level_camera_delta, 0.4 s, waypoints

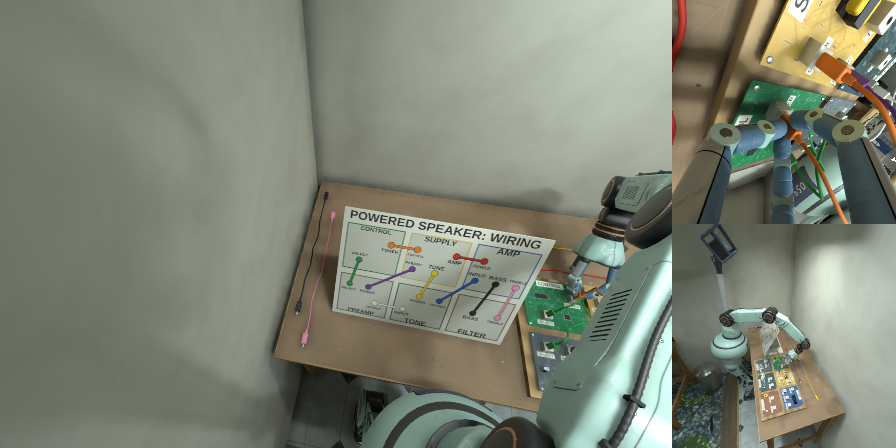R 610 695 243, -16 78 -60, -15 -62 -77, 7, tips 0 -6 143, 15 6 146, -13 5 146. Base. Camera 754, 0 84 54, 100 0 0

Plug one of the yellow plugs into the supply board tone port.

R508373552516498497519t500485504i504505501m495505501
